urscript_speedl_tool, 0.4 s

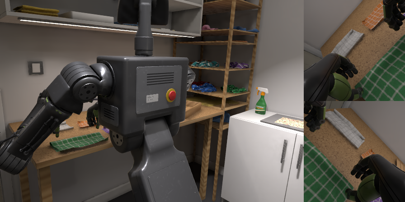R -294 389 1108, -1 100 0, -80 0 59, 34, tips 15 22 124, 21 72 125, 4 71 125, -13 71 122, -28 73 109. L -441 389 989, -1 100 0, 43 1 -90, 33, tips 15 -23 125, 21 -72 125, 4 -71 125, -13 -71 121, -28 -73 109. Base. Camera 453, 1 22 98, 100 -3 0

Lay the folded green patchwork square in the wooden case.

speedl(in_tool([-0.001, 0.013, 0.066, -0.01, -0.02, 0.04]), a=5) # right
rq_move(182) # right
set_thumb([0.000, 0.007, -0.001]) # right
set_index([0.000, -0.008, 0.003]) # right
set_middle([-0.002, -0.005, 0.000]) # right
set_ring([0.000, 0.000, 0.000]) # right
set_little([0.000, 0.000, 0.000]) # right
speedl(in_tool([-0.006, -0.018, 0.065, -0.01, 0.00, 0.02]), a=5) # left
rq_move(188) # left
set_thumb([0.000, -0.020, -0.004]) # left
set_index([0.000, 0.009, 0.000]) # left
set_middle([0.000, 0.005, 0.000]) # left
set_ring([0.000, 0.000, 0.000]) # left
set_little([0.000, 0.000, 0.000]) # left
set_base([0.000, 0.000, 0.000])
